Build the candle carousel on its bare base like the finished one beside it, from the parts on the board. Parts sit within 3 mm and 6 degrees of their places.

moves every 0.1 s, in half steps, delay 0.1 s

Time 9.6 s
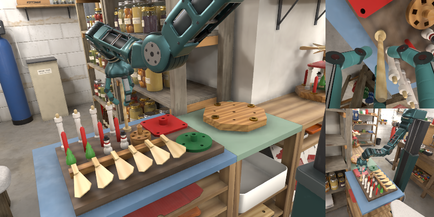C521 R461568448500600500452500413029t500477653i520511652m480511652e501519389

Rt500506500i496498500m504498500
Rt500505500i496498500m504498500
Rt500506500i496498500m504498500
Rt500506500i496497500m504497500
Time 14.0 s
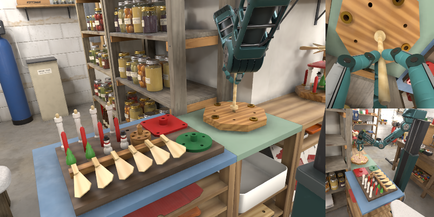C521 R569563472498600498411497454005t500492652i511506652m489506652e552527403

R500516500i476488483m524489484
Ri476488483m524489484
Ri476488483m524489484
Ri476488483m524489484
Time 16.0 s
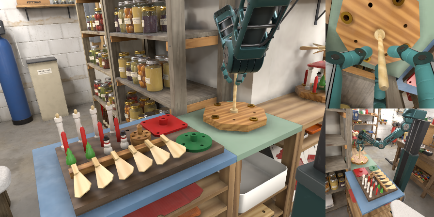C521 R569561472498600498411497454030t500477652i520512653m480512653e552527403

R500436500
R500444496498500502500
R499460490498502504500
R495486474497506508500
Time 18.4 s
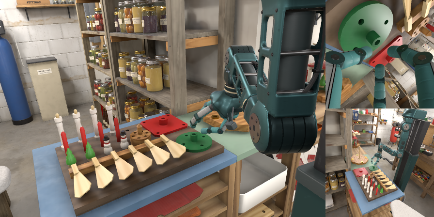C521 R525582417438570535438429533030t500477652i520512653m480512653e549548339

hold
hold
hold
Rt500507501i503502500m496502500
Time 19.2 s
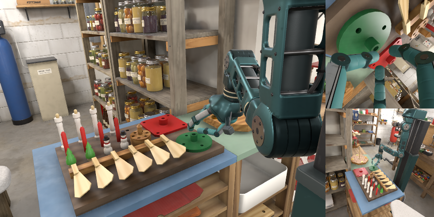C521 R524584416438569536440428535024t500493646i523513653m477514653e549548337

Rt500515488
Rt500514487
Rt500512488
Rt500510490
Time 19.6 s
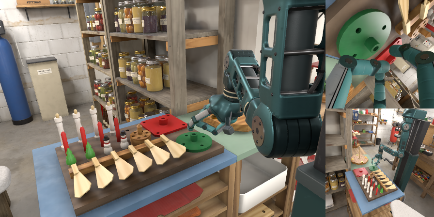C521 R524584416438569536440428535027t500511632i523513653m476514653e549548337

Rt500510487
Rt500510490
Rt500509490
R498504500t500505493
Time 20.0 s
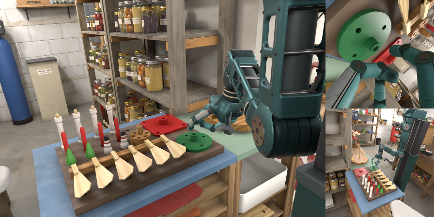C521 R524584416438569536440428535036t500524619i523513653m476514653e549548337

R498520498500502500500
R498536496500506500500t500501497
R498540496t500501497
R500536498t500501497
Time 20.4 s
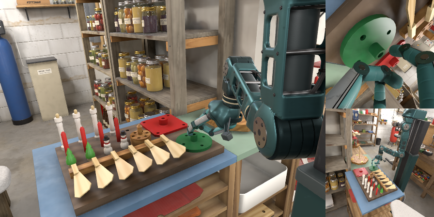C521 R523589415439569538441428537038t500527613i523513653m476514653e550548335

R500522500t500501497
Rt500500497
Rt500500497
Rt500500497
Rt500501497i495497501m505497501
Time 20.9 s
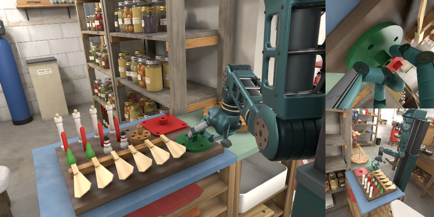C521 R523593415439569538441428537039t500528608i523513653m476514653e550547334

Rt500501497i496497501m504497501
hold
Ri496497501m504497501
Rt500500501i495497501m504497501
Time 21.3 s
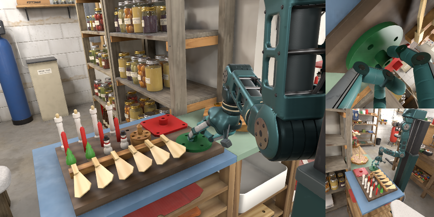C521 R523593415439569538441428537034t500529605i519511654m480512654e550547334

Rt500500502i495497500
Ri494496499m504497500
Ri492496498m505497500
Rm506497499
hold
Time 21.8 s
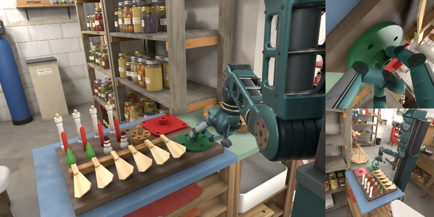C521 R523593415439569538441428537031t500529606i517510656m481511657e550547334

hold
R501486508500498500500
R502470520500494500500
R508460549502484500500
R513460577502476500500
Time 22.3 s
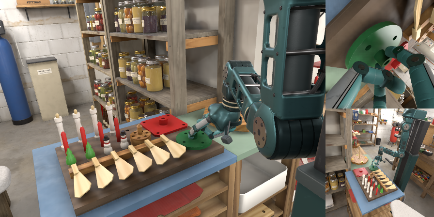C521 R524590417438569537440428535031t500529606i517510656m480511657e549548337

R515460599502470500500
R516460607504466500500
R516458607504466500500
R516454605504466500500
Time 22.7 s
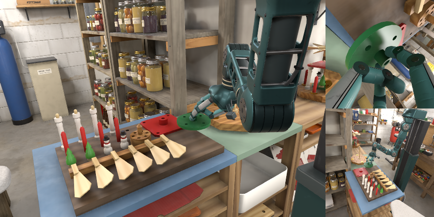C521 R526581436432569524434427520031t500529606i517510656m480511657e550547362

R517446601504468498500
R519440596502468498500
R522432590502468498500
R529426581502470498500
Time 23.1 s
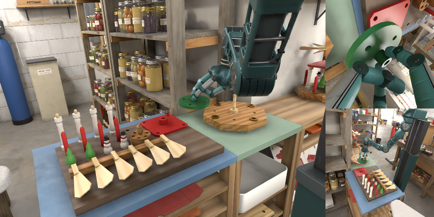C521 R530570457428569507431428502031t500529606i517510656m480511657e553536390

R544422569500472498500
R559420556498474500500
R569420543498478500500
R578426529498480498500
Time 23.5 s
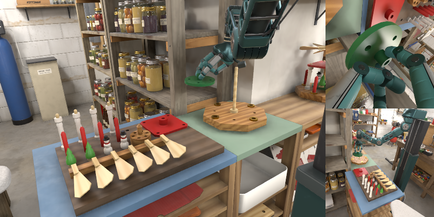C521 R539554472428569491432428487031t500529606i517510656m480511657e559517412

R588434514498482498500
R595444501498486498500
R595468487498490498500
R588490480498492500500
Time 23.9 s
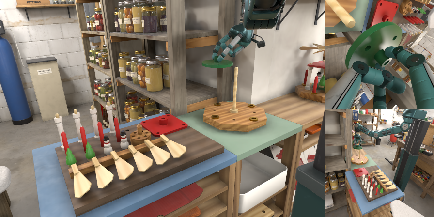C521 R557540476431569480434428480031t500529606i516510656m480511657e569499421

R562510483
R533518490
R512516497
R502506500
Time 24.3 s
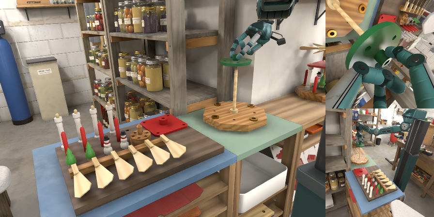C521 R571540473431569477435427478031t500529606i516510656m480511657e577495421

hold
hold
R500512496500498496500
R501522494497498494500
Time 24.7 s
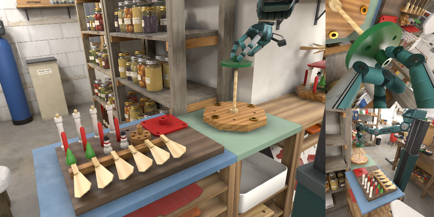C521 R572541473431569477435428478031t500529606i516510656m480511657e577496420

R500526496
R498526500500502500500
R500526498500510500500
R502526496500518500500
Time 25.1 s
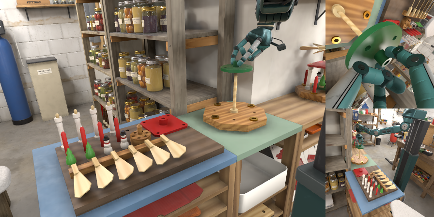C521 R572546472433570476433429478031t500529606i516510656m480511657e576497420

R501532494500524500500
R501536494500528500500
R501538494500530500500
R499540494500530500500
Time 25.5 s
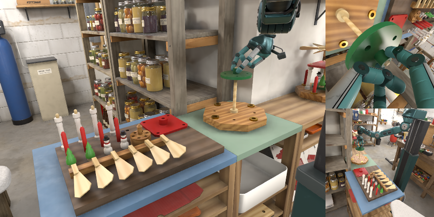C521 R572553471430570487430429490031t500529606i516510656m480511657e576506415

R499540494500530500500
R499540494500530500500
R499540492500530500500
R499540492500530500500
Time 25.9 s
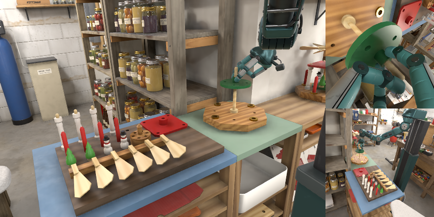C521 R572562471429570503430429506031t500529606i516509656m480511657e575515409

R497540494500530500500
R497540494500530500500
R497540494500530500500
R497538494500530500500
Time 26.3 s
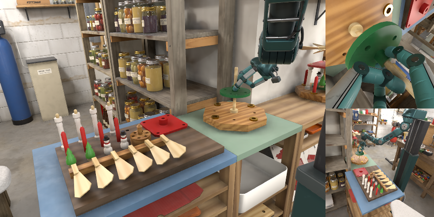C521 R572571470432571519433429522031t500529606i516509656m480511657e573523402

R497538494500530500500
R497538494500530500500
R495534494500526500500
R496528496502520500500
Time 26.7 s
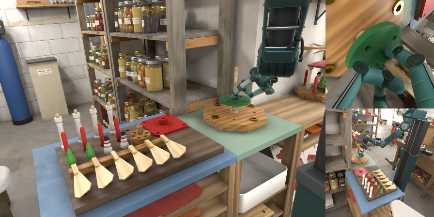C521 R571579469438571534439429536031t500529606i516509656m480511657e570530395

R498522498502514500500
R498520498500510500500
R500520500500506500500
R500520498
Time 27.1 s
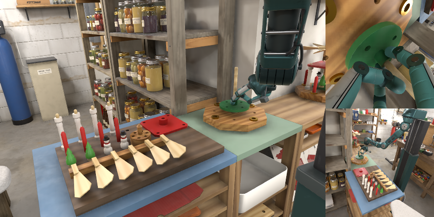C521 R571585469443570542444429543031t500529606i516509656m480511657e568533391

R500512498500502500500
hold
R500500500
hold
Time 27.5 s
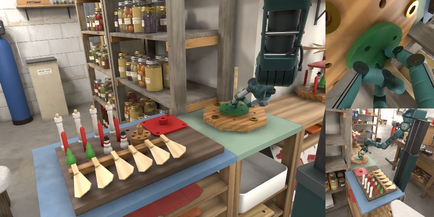C521 R571587468443570543445429544031t500529606i516509656m480511657e568533391

Ri505503500m494504501
Rm494503500
hold
Ri504503499m496503499
Ri504503499m496503499
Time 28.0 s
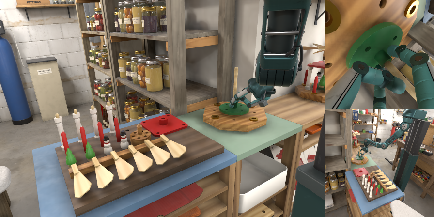C521 R571587469443570543445429544038t500529606i521512656m475514657e568533391

Ri504503499m496503499
Ri504503499m496502499
Ri504502499m496502499
Ri504502499m497502499
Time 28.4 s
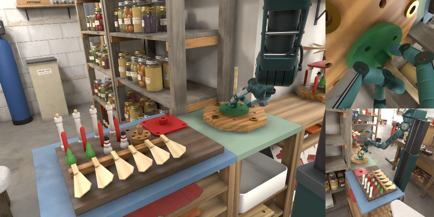C521 R571587469443570543445429544045t500529606i525515654m471517656e568533391

Ri503502498m499501498
Rm500500498
Rm502499498
hold
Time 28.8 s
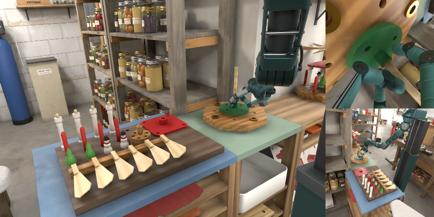C521 R571587469443570543445429544048t500529606i528516652m469518654e568533391

R502498498t500488520i491495500m511494499
R509488491t500458542
R518476484t500454540
R522470477500498500500t500467525
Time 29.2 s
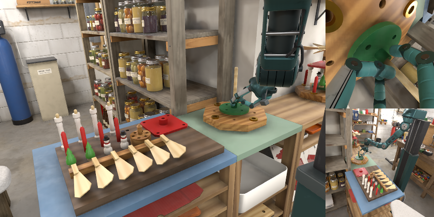C521 R572586467443570543445429544022t500508636i522513653m478513653e568534390

R515472472498494498500t500481509
R494482464497486494500t500492503
R475494457497480492500
R459502454495474491500t500497501
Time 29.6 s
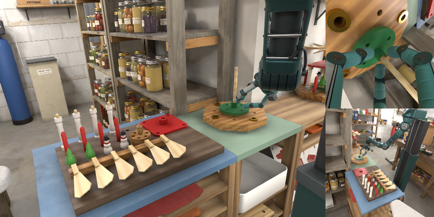C521 R573581460443572538440431541027t500480652i520511652m480511652e569535387

R449504457495472489500
R442504464497468488500
R436502471497466488500
R431502478496466486500
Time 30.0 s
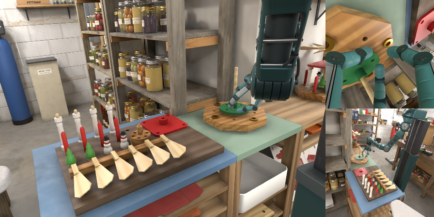C521 R562582451442578523427438528028t500478652i520511652m480511652e562539382

R428502484496466486500
R426502486498466486500
R426502486501466488500
R426502484501464488500
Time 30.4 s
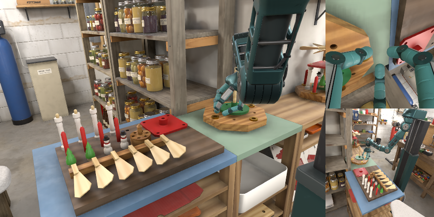C521 R547582447447585508416447509028t500478653i520511652m480511652e555541381

R426500482500466486500
R426498482500466486500
R426496482503466488500
R424496482505466487500
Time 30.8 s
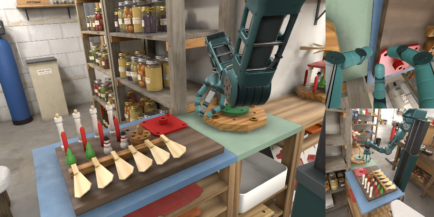C521 R531582443456590495411456486028t500478653i520511652m480511652e547541380

R421494481504466485500
R419490479504466485500
R419488477505466487500
R419488475507466487500
